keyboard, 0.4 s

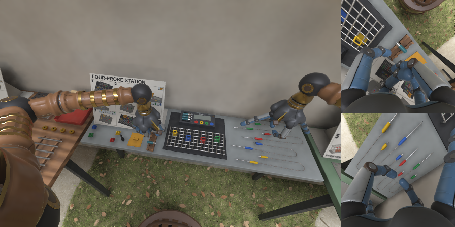R 499 630 422, 0 100 0, 16 0 99, 15, tips 0 -18 163, 146 0 158, 0 18 163, -146 0 158. L -110 688 441, 1 100 2, -15 2 -99, 0, tips 0 -14 157, 40 0 179, 0 24 113, -40 0 179. Base. Camera 765, 0 77 64, 100 0 0

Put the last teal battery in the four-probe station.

L> a6 s5 thumb 0 1 2
